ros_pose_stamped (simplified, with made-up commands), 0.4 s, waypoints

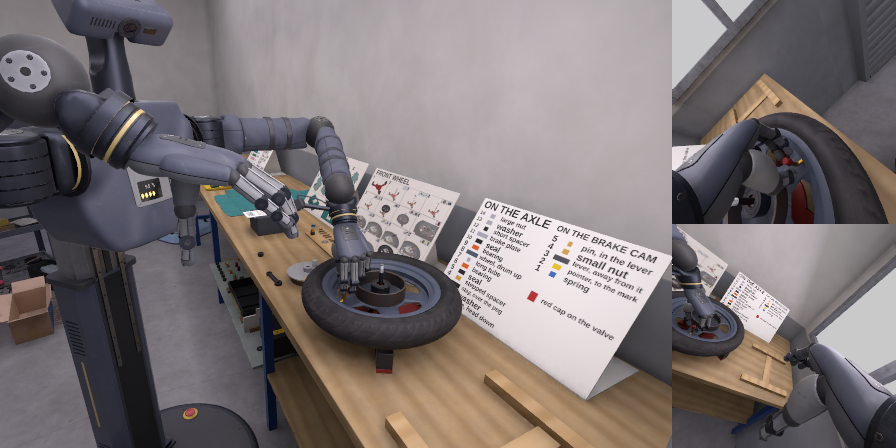R 470 -241 367, 21 15 -97, 79 55 26, 96, tips 15 -11 124, 21 103 125, 4 105 126, -13 105 122, -28 103 103. L 489 120 122, -1 1 -100, -57 82 1, 18, tips 15 -30 125, 24 -63 125, 6 -63 125, -10 -40 66, -21 -39 60. Base. Camera 694 -568 523, -29 89 -34, 95 32 2
right_pose: {position: {x: 0.4696, y: -0.2408, z: 0.3673}, orientation: {x: 0.458, y: 0.880, z: 0.115, w: 0.061}}
right_gripper: {position: 0.0960}
right_thumb: {thumb_x: 0.0152, thumb_y: -0.0106, thumb_z: 0.1236}
right_index: {index_x: 0.0209, index_y: 0.1030, index_z: 0.1251}
right_middle: {middle_x: 0.0037, middle_y: 0.1048, middle_z: 0.1256}
right_ring: {ring_x: -0.0128, ring_y: 0.1050, ring_z: 0.1217}
right_little: {little_x: -0.0276, little_y: 0.1031, little_z: 0.1029}
left_pose: {position: {x: 0.4893, y: 0.1197, z: 0.1225}, orientation: {x: 0.300, y: -0.954, z: -0.005, w: 0.002}}
left_gripper: {position: 0.0180}
left_thumb: {thumb_x: 0.0154, thumb_y: -0.0301, thumb_z: 0.1246}
left_index: {index_x: 0.0240, index_y: -0.0629, index_z: 0.1252}
left_middle: {middle_x: 0.0059, middle_y: -0.0632, middle_z: 0.1255}
left_ring: {ring_x: -0.0101, ring_y: -0.0404, ring_z: 0.0660}
left_little: {little_x: -0.0211, little_y: -0.0388, little_z: 0.0596}
base: {forward: 0.0000, left: 0.0000, turn_left: 0.000}

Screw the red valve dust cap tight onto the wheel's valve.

right_pose: {position: {x: 0.4697, y: -0.2409, z: 0.3671}, orientation: {x: 0.458, y: 0.880, z: 0.115, w: 0.061}}
right_thumb: {thumb_x: 0.0152, thumb_y: -0.0109, thumb_z: 0.1232}
right_index: {index_x: 0.0212, index_y: 0.1042, index_z: 0.1247}
right_middle: {middle_x: 0.0045, middle_y: 0.1048, middle_z: 0.1256}
right_ring: {ring_x: -0.0127, ring_y: 0.1059, ring_z: 0.1217}
right_little: {little_x: -0.0274, little_y: 0.1028, little_z: 0.1031}
left_pose: {position: {x: 0.4899, y: 0.1191, z: 0.1227}, orientation: {x: 0.570, y: -0.822, z: -0.003, w: 0.002}}
left_gripper: {position: 0.0177}
left_thumb: {thumb_x: 0.0153, thumb_y: -0.0300, thumb_z: 0.1247}
left_index: {index_x: 0.0240, index_y: -0.0630, index_z: 0.1252}
left_middle: {middle_x: 0.0059, middle_y: -0.0633, middle_z: 0.1255}
left_ring: {ring_x: -0.0102, ring_y: -0.0404, ring_z: 0.0659}
left_little: {little_x: -0.0211, little_y: -0.0393, little_z: 0.0593}
